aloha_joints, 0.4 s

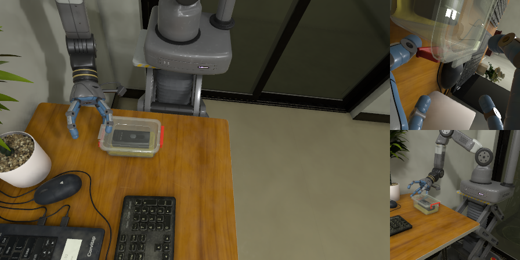R joints 57 53 123 -73 -61 35, 376 -197 61, 86 21 -47, 51 -40 76, 90, tips 0 -52 123, 51 0 123, 0 51 123, -52 0 123. Torso joints 178. Camera 688 14 582, -55 9 -83, -2 99 12
[0.993, 0.927, 2.143, -1.273, -1.062, 0.614, 0.71, 0.000, -0.052, 0.123, 0.051, 0.000, 0.123, 0.000, 0.051, 0.123, -0.052, 0.000, 0.123, 0.178]

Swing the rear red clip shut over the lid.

[1.018, 0.908, 2.105, -1.331, -1.049, 0.679, 0.71, 0.000, -0.052, 0.123, 0.052, 0.000, 0.123, 0.000, 0.052, 0.123, -0.052, 0.000, 0.124, 0.178]
